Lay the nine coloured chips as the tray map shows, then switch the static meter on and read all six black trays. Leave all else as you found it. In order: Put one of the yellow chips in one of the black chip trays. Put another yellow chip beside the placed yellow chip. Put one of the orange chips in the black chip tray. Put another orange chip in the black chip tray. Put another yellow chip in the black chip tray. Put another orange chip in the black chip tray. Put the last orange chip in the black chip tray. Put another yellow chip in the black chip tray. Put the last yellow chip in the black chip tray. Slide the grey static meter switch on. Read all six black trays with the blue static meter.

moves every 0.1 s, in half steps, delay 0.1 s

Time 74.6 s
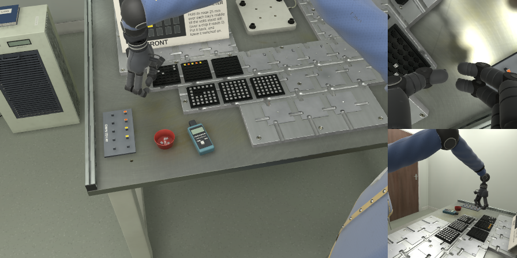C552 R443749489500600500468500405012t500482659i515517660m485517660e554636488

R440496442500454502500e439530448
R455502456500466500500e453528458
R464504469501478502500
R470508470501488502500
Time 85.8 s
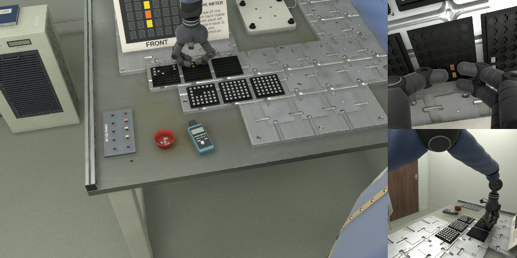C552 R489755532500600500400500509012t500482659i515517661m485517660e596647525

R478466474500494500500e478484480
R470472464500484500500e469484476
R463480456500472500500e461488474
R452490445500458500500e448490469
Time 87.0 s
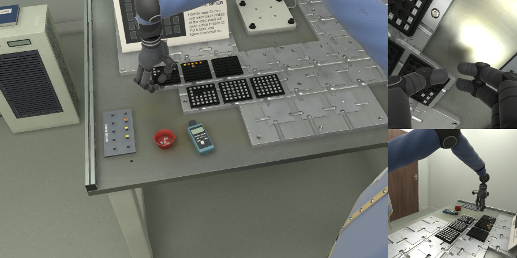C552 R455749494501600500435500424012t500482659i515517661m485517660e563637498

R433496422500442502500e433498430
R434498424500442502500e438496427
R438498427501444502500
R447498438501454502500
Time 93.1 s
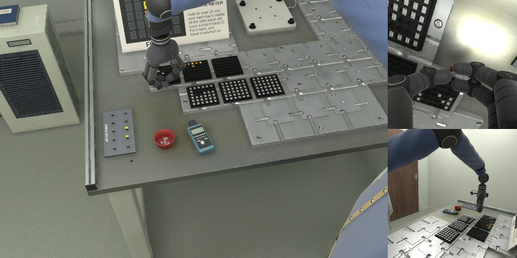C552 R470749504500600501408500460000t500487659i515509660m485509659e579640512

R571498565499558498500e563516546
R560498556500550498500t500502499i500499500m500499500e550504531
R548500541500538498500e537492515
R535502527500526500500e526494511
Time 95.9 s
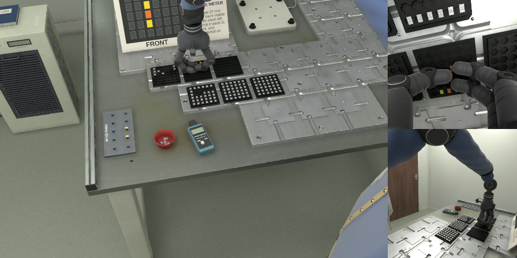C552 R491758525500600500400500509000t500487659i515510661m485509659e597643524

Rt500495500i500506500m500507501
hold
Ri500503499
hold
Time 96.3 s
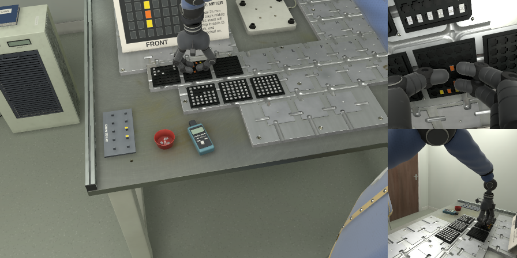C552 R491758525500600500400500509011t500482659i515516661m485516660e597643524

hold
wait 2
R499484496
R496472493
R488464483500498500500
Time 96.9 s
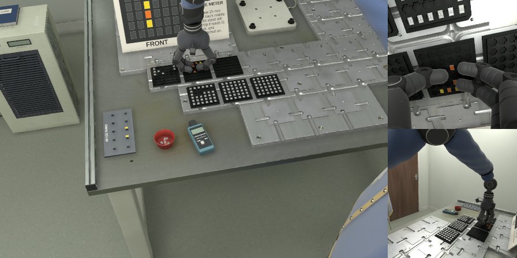C552 R490755524500600500400500509012t500482659i515517660m485517660e597642524

R480466474500494500500e476482480
R471472466502484500500
R465480458502472500500
R452490443500458500500
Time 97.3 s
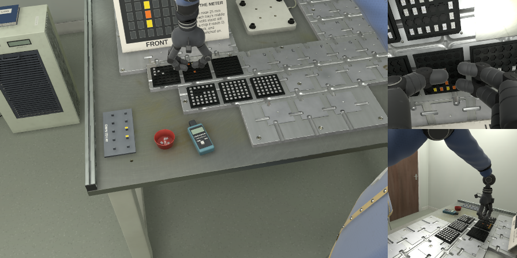C552 R485750518500600500400500497012t500482659i515517660m485517660e592638519

R441496430500448500500e432490457
R433498422500444500500e424488448
R433496420500442500500e427490447
R433496420500442500500e429494445
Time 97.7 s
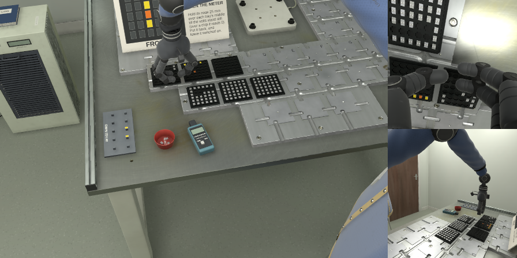C552 R471749502500600500409500458012t500482659i515517660m485517660e578635508

R435498422500442500500e430496442
R433498422500442502500e431496438
R433496422500442502500
R433496422500442502500
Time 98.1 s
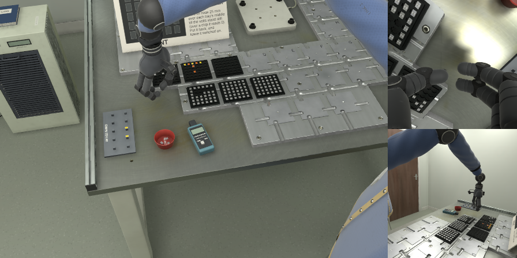C552 R457750486500600500435500424012t500482659i515517660m485517660e564633495

R433496422500442502500
R435498422500442502500
R438498425500446500500e437520439
R447500438500456500500
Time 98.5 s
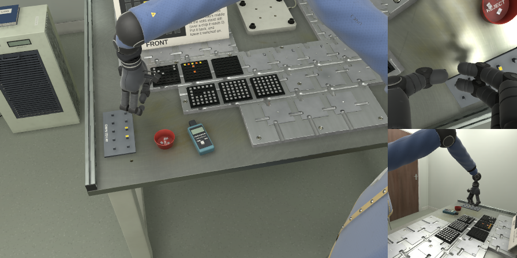C552 R441750468501600500476500403012t500482659i515517660m485517660e551633480

R458502453500466502500
R470502464501478502500
R477506468501486502500
R479518470
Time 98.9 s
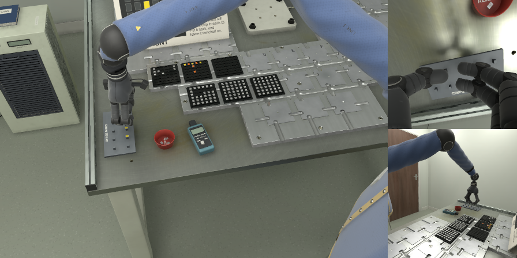C552 R436751462500600500490500400012t500482659i515517660m485517660e544635472

R480526474
R486526482
R494518490500500500500
R501508496
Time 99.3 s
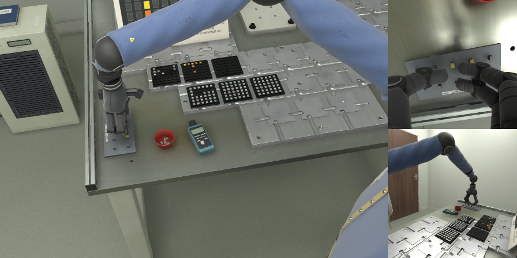C552 R432756458500600500491500400012t500482659i515517660m485517660e540639470

hold
hold
hold
hold
R500506498
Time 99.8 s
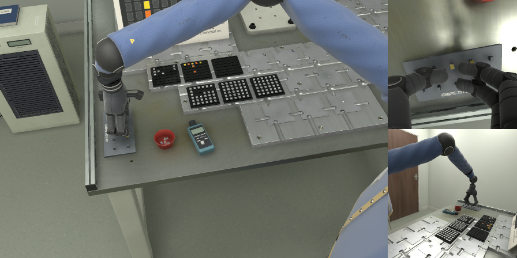C552 R432757458500600500491500400012t500482659i515517660m485517660e540639471

R500512498
R500512498
R500506498
hold
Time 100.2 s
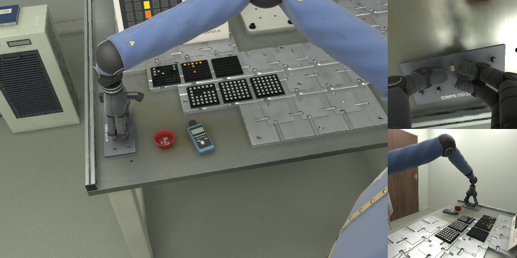C552 R432759459500600500491500400012t500482659i515517660m485517660e540641471

hold
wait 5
Rt500506500i500495500m500495500
hold
Ri500495500m500495500
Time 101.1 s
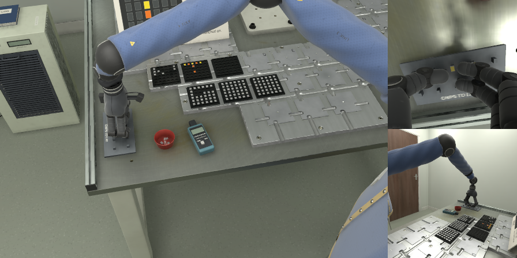C552 R432759459500600500491500400003t500487659i515513660m485513660e540641471

Rt500504500i500495500m500494500
Rt500503500i500495500m500495500
Rt500504500i500495500m500496500
Rt500500499i500499499m500500499
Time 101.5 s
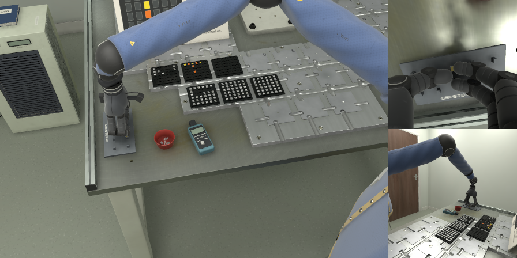C552 R432759459500600500491500400000t500489659i515511661m485508660e540641471

hold
hold
Rt500502499i500498499m500499500
hold
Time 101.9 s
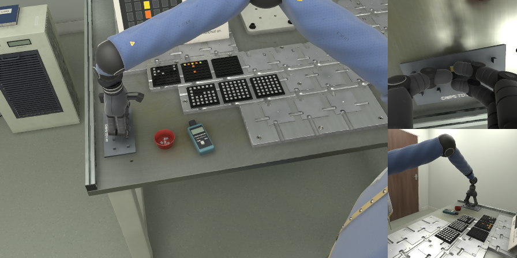C552 R432759459500600500491500400000t500488659i515510660m485509660e540641471

R502492499
R502486499
R506474501
R510462509
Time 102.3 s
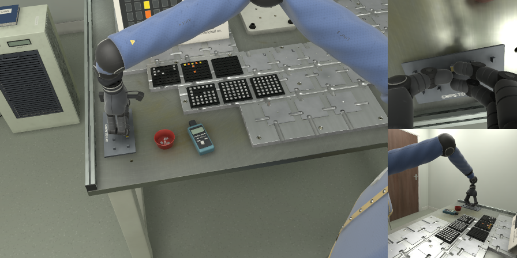C552 R433756459500600500491500400000t500489659i515511660m485507660e541640471

R516458518500506500500
R523466524500514500500e517486514
R534478537500528500500e525492531
R548486555500542500500
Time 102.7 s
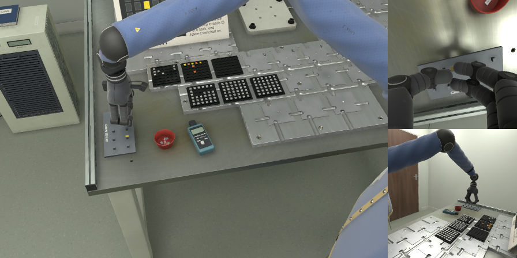C552 R439750466500600500477500403000t500489659i515511660m485507660e546635476

R561492571500552500500
R569496579500558498500
R571498579500560498500e556514574
R571498581500560498500e559512570
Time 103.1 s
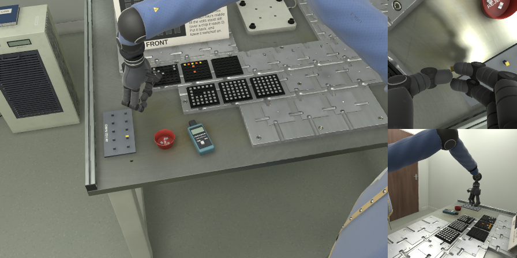C552 R453750483500600500439500421000t500489659i515511660m485507660e559636493

R571496581500560498500e561514569
R571496579500562498500e562520567
R571498581500562498500e563520563
R571500581500560498500e564518557
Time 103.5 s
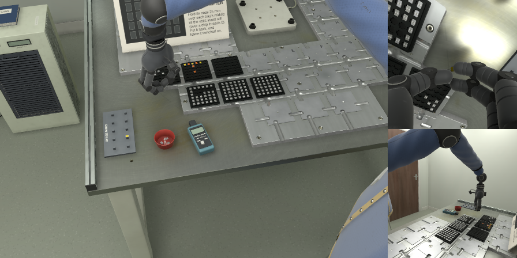C552 R466750499500600500413500451000t500489659i515511661m485507660e574639508

R569496581500560500500e565518555
R571496579500560500500e566520551
R564496573500554498500e557518543
R552500558500544498500e540500522
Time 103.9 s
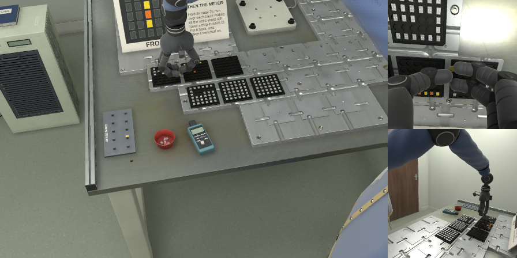C552 R481750517499600500400499492000t500489659i515511661m485507660e589642519

R539502543500530498500e527488509
R531502532500518498500e521496507
R526508529502510500500e519510515
R524522529e516520518
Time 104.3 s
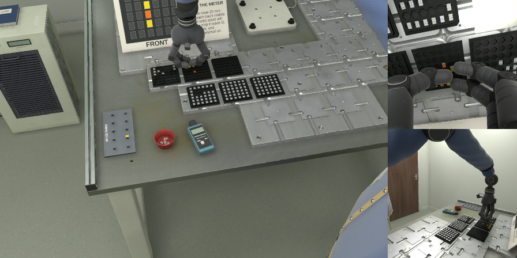C552 R488752526500600500400500509000t500489659i515511661m485507660e595640522

R519528521e509520515
R512524509
R504512499500500500500
hold
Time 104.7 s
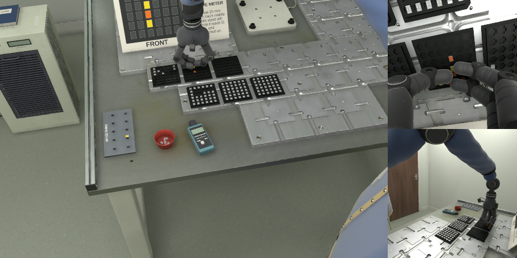C552 R490757528500600500400500509000t500489659i515511661m485507660e597643524

hold
R500498498
R500498498
hold
hold
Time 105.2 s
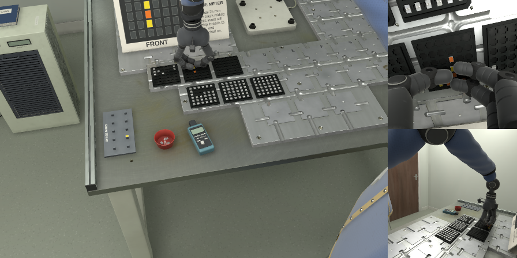C552 R490757528500600500400500509000t500489659i515511661m485507660e597643524

hold
hold
R499496496
hold
hold
R500496498
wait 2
R500500498
R500504498
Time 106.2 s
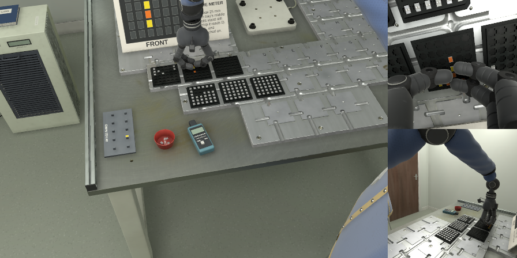C552 R490757528500600500400500509000t500489659i515511661m485507660e597643524

hold
hold
hold
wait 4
Rt500501500i500498499
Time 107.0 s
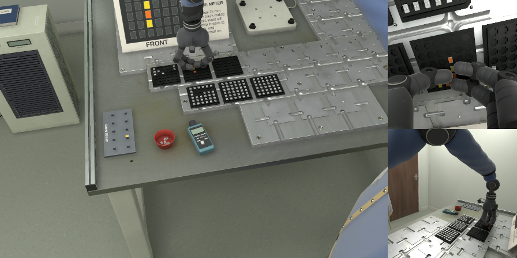C552 R490757528500600500400500509000t500489659i515511661m485507660e597643524

Rt500500499i500499500
Rt500498500i500502500m500502500
Rt500497500i500503500m500503500
Rt500495500i500506500m500507500
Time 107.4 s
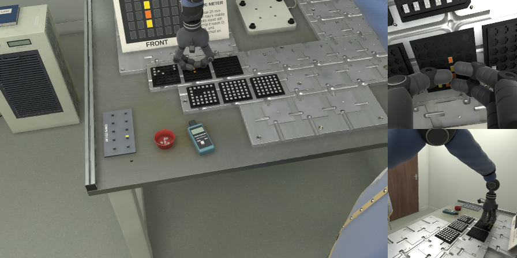C552 R490757528500600500400500509001t500487659i515513661m485509660e597643524

Rt500494500m500508500
hold
hold
hold
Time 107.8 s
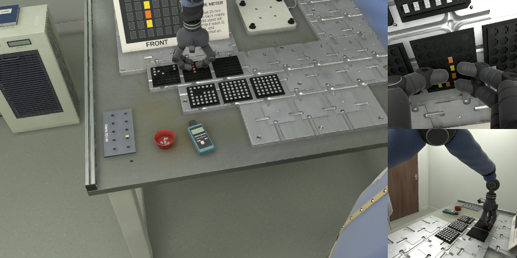C552 R490757528500600500400500509012t500482659i515517661m485516660e597643524

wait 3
R499484496
R496472491
R488464481500498500500
R479464468500494500500
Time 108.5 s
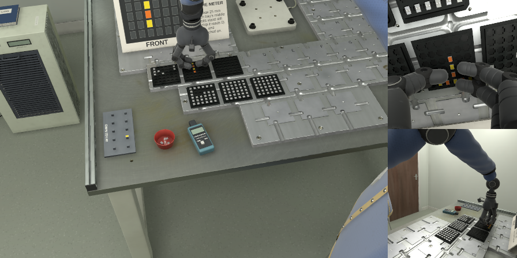C552 R489753527500600500400500508012t500482659i515517661m485517660e596641523

R471470458500484500500
R467482451500474500500e460484472
R455492433500460500500
R442496418500448500500
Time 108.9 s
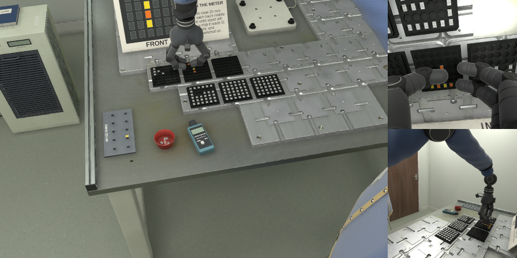C552 R482749516500600500401500489012t500482659i515517661m485517660e589637517

R436498408500442500500
R435498406500440500500e427488445
R435496406500440500500e428486439
R435494406500442500500e429488437
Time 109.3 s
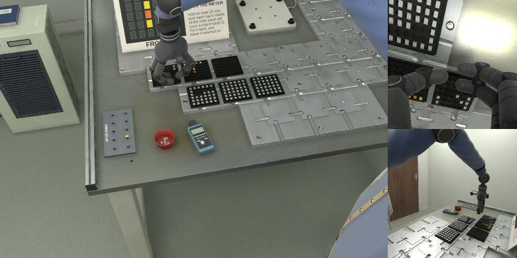C552 R470750500501600500412500453012t500482659i515517661m485517660e574634505

R435496406500442502500e431494438
R434498408500442502500e434494434
R436500408500440502500e433496430
R437496406500442502500
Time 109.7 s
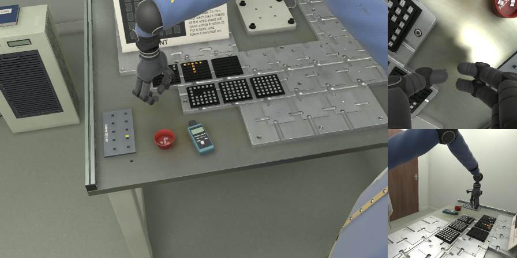C552 R456750480501600500440500420012t500482659i515517661m485517660e560631490

R437496406500442502500
R439496411500444500500
R450498428500454500500e449502430
R462500445500466502500e463502448
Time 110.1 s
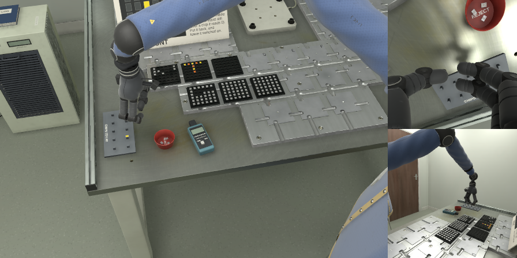C552 R441750460501600500481500402012t500482659i515517661m485517660e548631474

R471502458500480502500
R475508461500488502500
R476520463
R480528470
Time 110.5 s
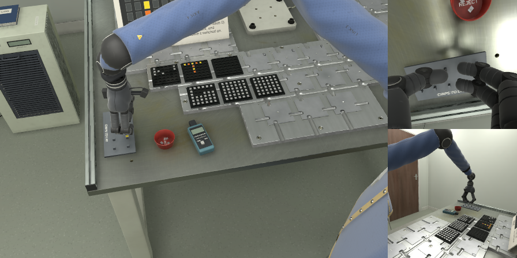C552 R436751453500600500492500400012t500482659i515517661m485517660e543632467

R488526481
R496518491
hold
R502500499
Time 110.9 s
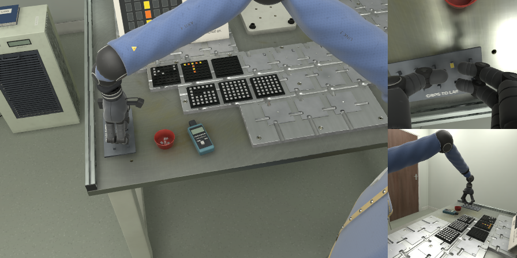C552 R434756449500600500491500400012t500482659i515517661m485517660e540636466

R500498498
hold
hold
hold
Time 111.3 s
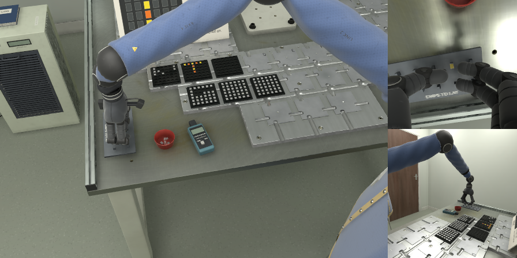C552 R434757449500600500491500400012t500482659i515517661m485517660e540636467

hold
hold
hold
R502498499
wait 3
R500506498
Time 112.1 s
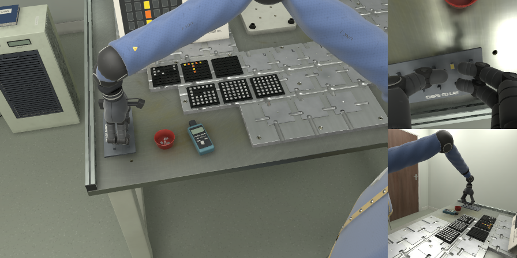C552 R434757450500600500491500400012t500482659i515517661m485517660e540636467

R500514498
R500514498
hold
hold
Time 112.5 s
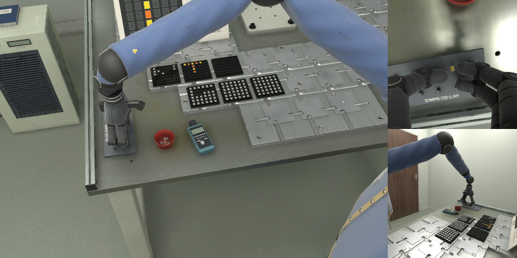C552 R434759450500600500491500400012t500482659i515517661m485517660e540637467

R503498497
hold
R500498498
hold
hold
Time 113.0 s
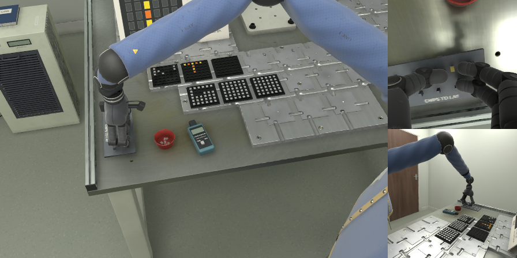C552 R434759450500600500491500400012t500482659i515517661m485517660e540637468

hold
Rt500506500i500494499m500495500
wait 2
Rt500504500i500495500m500495500
Rt500503500i500495500m500495500
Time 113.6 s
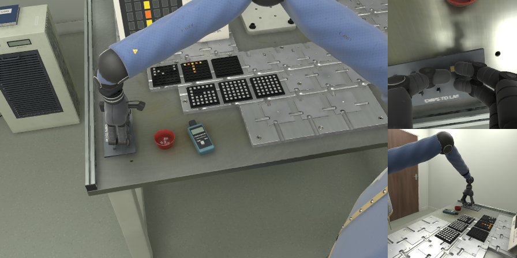C552 R434759450500600500491500400001t500487659i515511660m485512660e540637467

Rt500504500m500495500
Rt500500499i500499499m500501500
hold
Rm500502500
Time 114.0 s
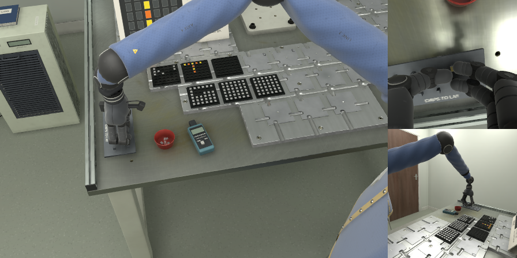C552 R434759450500600500491500400000t500488659i515510661m485509660e540637467

Rt500502499i500497499m500499500
hold
R500494498
R502486499
